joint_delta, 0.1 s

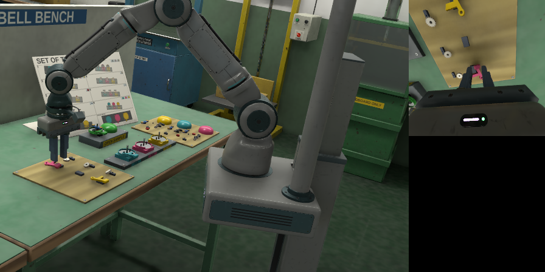R joints -6 41 6 95 -9 47 49, 592 78 43, -3 -6 -100, 54 84 -6, 22. Torso joints 482. Base. Camera 225 1330 595, -2 -95 -32, -99 -3 15

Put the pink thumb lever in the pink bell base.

R440535462443458585546500 B500500500
